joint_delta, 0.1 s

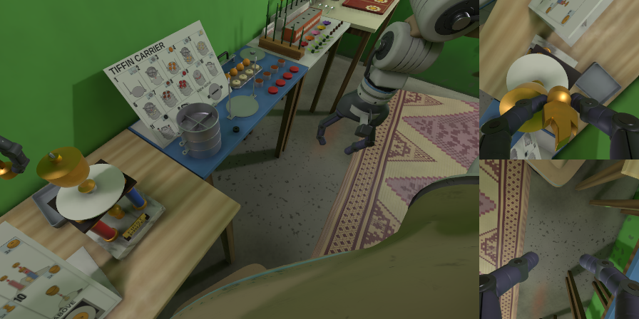R joints 133 77 -124 134 -84 10 107, 270 -403 221, 6 7 -100, 79 61 9, 45, tips 0 -31 146, 0 31 147. L joints 130 14 -125 81 -72 41 38, 444 209 329, 0 1 -100, 40 91 0, 20, tips 0 19 146, 0 -18 146. Torso joints 514. Base. Camera 85 -37 624, 52 -28 -81, -48 -88 0

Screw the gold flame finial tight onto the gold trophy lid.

R499500500500501500500501t500500500i500500500 L501432502434495539664485t500488496i500517494 B500500500
